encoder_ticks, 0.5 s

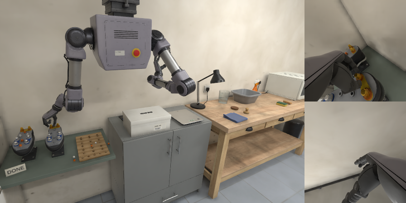R joints -47 18 139 42 64 -153, 237 -423 664, 2 -73 68, 82 40 41, 96, tips 15 -12 123, 26 105 124, 5 106 125, -16 106 122, -40 102 103. L joints -4 8 79 -30 -75 95, 369 434 189, 0 0 -100, -7 -100 0, 11, tips 15 -28 124, 22 -65 125, 5 -44 74, -11 -40 66, -27 -37 60. Torso joints 755. Base. Camera -971 302 813, 83 -43 -34, -45 -89 3
1519,2249,3635,2525,2777,313,96,15,-12,123,26,105,124,5,106,125,-16,106,122,-40,102,103,2006,2137,2942,1705,1196,3126,11,15,-28,124,22,-65,125,5,-44,74,-11,-40,66,-27,-37,60,755,0,0,2048

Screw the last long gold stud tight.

1520,2251,3635,2526,2778,311,96,15,-12,123,26,105,124,5,106,125,-16,106,122,-40,102,103,1968,2153,2978,1720,1276,3024,6,15,-32,124,22,-62,125,5,-43,74,-12,-40,65,-27,-37,60,755,0,0,2048
